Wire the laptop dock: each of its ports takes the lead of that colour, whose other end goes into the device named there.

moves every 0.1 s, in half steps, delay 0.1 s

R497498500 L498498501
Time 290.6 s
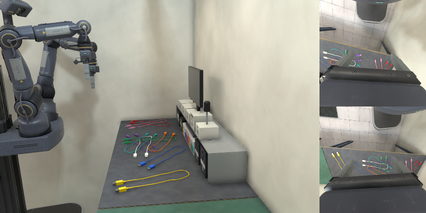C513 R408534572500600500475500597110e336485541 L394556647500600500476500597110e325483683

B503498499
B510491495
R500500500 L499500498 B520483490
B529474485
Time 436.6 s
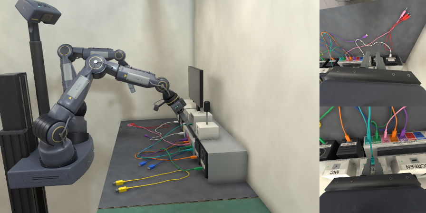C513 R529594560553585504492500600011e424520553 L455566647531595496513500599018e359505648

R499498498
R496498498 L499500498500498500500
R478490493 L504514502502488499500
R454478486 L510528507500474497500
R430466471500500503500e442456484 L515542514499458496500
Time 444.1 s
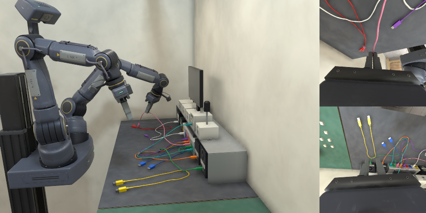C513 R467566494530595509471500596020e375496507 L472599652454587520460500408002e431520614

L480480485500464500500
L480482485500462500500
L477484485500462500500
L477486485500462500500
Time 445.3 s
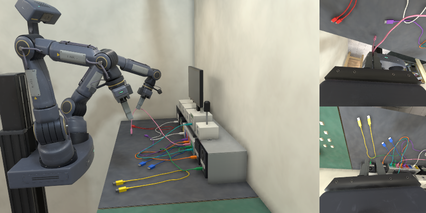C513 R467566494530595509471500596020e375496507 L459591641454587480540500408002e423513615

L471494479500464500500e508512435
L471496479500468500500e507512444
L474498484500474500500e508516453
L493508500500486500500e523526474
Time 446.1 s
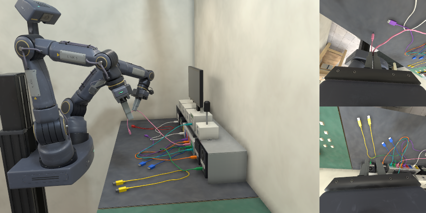C513 R468566494530595509471500596020e375496507 L455594639463586466567500426002e430521601

L536538533
L535538532
L533540533
L532544531
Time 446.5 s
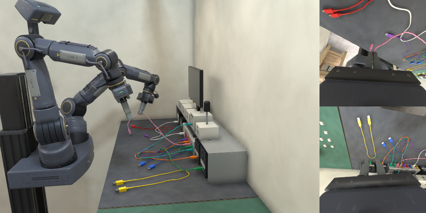C513 R468566494530595509471500596020e375496507 L463602646463586466567500426002e438528607

L530546528
L526548526
L523550523
L521552522
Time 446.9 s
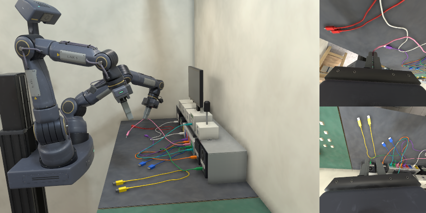C513 R468566494530595509471500596020e375496507 L470612652463586466567500426002e445537614

L518552519
L515550514
L510544510
L506534508
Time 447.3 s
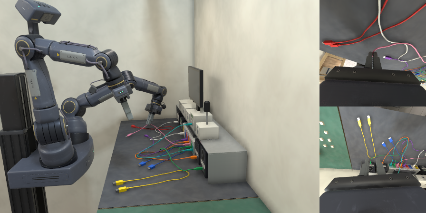C513 R468566494530595509471500596020e375496507 L474623656463586466567500426002e449546619

L503526505500500500512
L501514502
hold
hold
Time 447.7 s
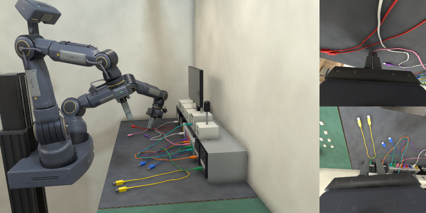C513 R468566494530595509471500596020e375496507 L475629658463586466567500426002e450550621

hold
hold
L497496500
L497484500
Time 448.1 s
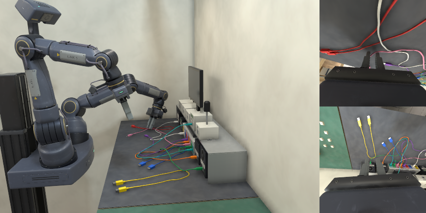C513 R468566494530595509471500596020e375496507 L475629658463586466567500426014e450550621

L498470501e495490493
L500462500
L499464498
L497478500
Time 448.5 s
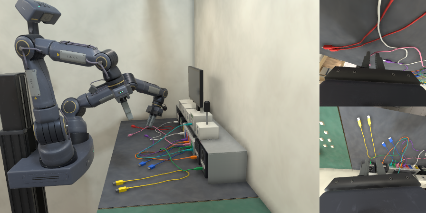C513 R468566494530595509471500596020e375496507 L475625658463586466567500426014e450548620

hold
hold
hold
L497478500502504499500
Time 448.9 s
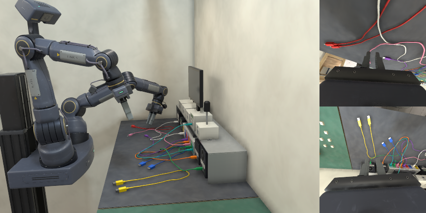C513 R468566494530595509471500596020e375496507 L475621658463586466567500426014e449546620

L493460500502512499500
L488452501500532497500
L486458500500552497500
L486464500500560497500
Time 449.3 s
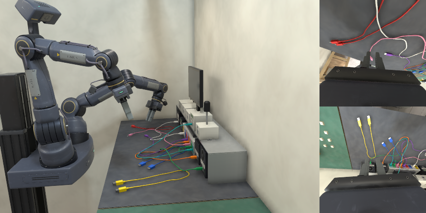C513 R467566494530595509471500596020e375496507 L474615658460587471559500419014e447542618

L484466502502562499500
L484468502502560499500e484474457
L487470502500560497500e480472455
L487472502499562496500
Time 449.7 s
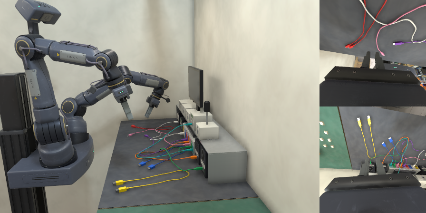C513 R468566494530595509471500596020e375496507 L471608658453588491519500402014e444536611

L487474502500562497500
L488474501500562497500
L490474500499562496500
L490476500498562497500
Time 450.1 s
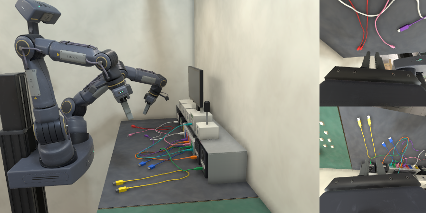C513 R468566494530595509471500596020e375496507 L469602658456589512474500403014e438528602

L490478500499562498500
L493478500499560498500
L493476500498562497500
L492476499498562497500
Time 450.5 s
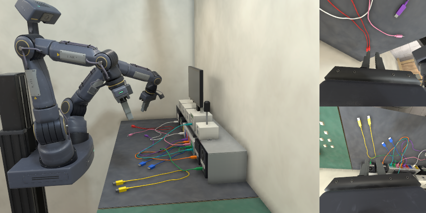C513 R467566494530595509471500596020e375496507 L468598658465590526439500421014e428519597

L490478497498562497500
L493478497497562500500
L493478497497560500500
L494478495497560500500
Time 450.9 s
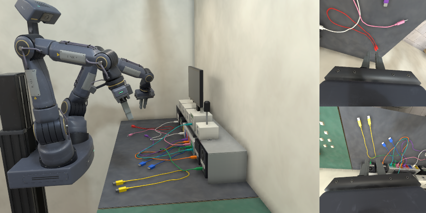C513 R467566494530595509471500596020e375496507 L466593658484591538408500461014e415509597

L494480495497558500500
L495486496497536500500
L497494500500512500500
hold
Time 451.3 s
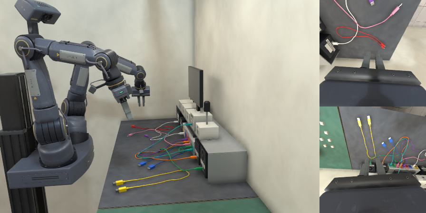C513 R467566494530595509471500596020e375496507 L465590657498592539400500496014e402502603

L498500501500500500500
hold
hold
B500499500
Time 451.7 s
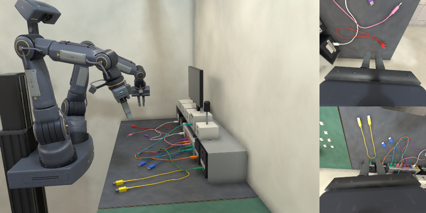C513 R468566493530595509471500596020e375496507 L465590657499592539400500498014e402502603

B500490500
L499498498 B500476500
B500462500
B500457500
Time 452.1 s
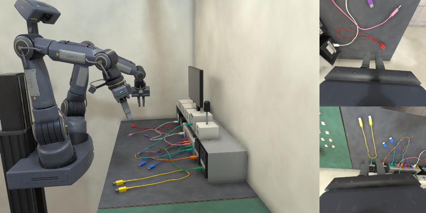C513 R468566490530595509471501596020e375496502 L466590654499592539400500498014e403502598

B499461500
B499475500
hold
hold
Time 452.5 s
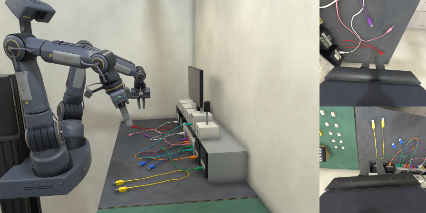C513 R469567473530595510471499596020e376496487 L467589636499592540400500498014e404502583

R499498506498500501500
R498500497
hold
R497498500
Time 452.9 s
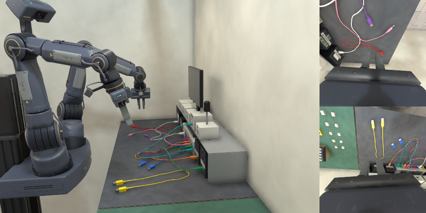C513 R469566474529595509471500596020e377496487 L467590638499592539400500498014e404502583

hold
hold
hold
L487494502500486500500
L475488506502472499500
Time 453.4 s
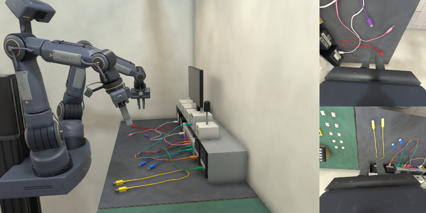C513 R469566474529595509471500596020e377496487 L467590637499592539400500498014e404502583

L466486507503458500500
L460490509503446500500
L461504508503442500500
L466518504503442500509
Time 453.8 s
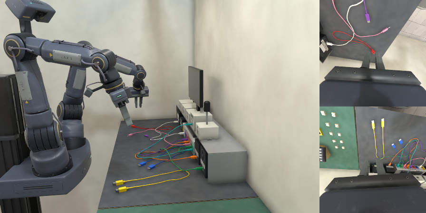C513 R469566474529595509471500596020e377496487 L462587638490591539403500475014e405503579

L472524502502440503500
L478526501502440503500
L481528501501438502500
L483526500501440502500
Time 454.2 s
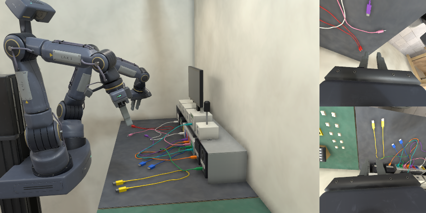C513 R469566474529595509471500596020e377496487 L455592639471590532426500433023e415509576

L483526497501440502500
L485526496501442502500
L485526496501440502500
L488526496500440503500
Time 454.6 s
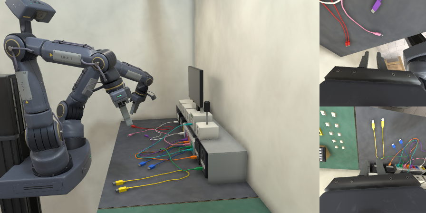C513 R469566474529595509471500596020e377496487 L452598639459590517461500408023e425516576

L489528495500440503500
L489528495500442503500
L489528495500440503500
L491528494500440503500
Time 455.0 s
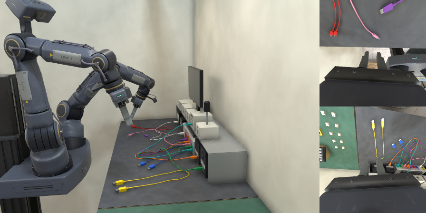C513 R469566474529595509471500596020e377496487 L450604638454589498504500400023e433522581

L494528495500440503500
L494530495500442503500
L494532495500442503500
L495534496498442501500
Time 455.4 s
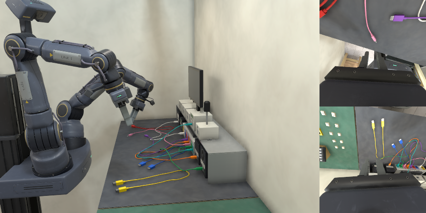C513 R469566474529595509471500596020e377496487 L449610637457588478545500411023e439528586

L495534496498446501500
L496532498498454501500
L498532497498470501500
L497528500500482500500
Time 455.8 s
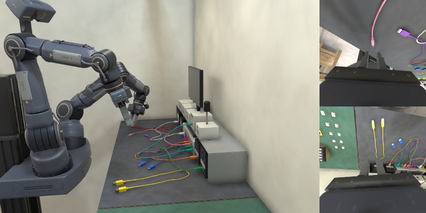C513 R469566474529595509471500596020e377496487 L448616636466587464573500432023e443532592

L497516500500492500500
hold
L499500498
hold
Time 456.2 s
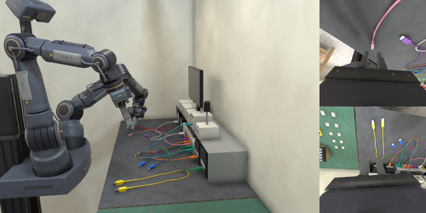C513 R469566474529595509471500596020e377496487 L448621636470586459581501441023e444534594

hold
L498510504
L497520507500498500500
L497528507500496500500
L498528504500496497500
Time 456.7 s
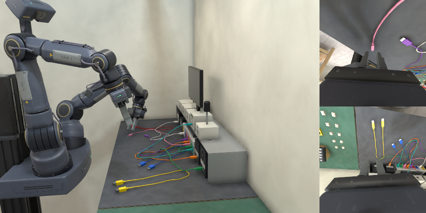C513 R469566474529595509471500596020e377496487 L448623636470586459581501442023e445535595

L498526504e512520506
L498522504500498500500
L498518501
L499510498
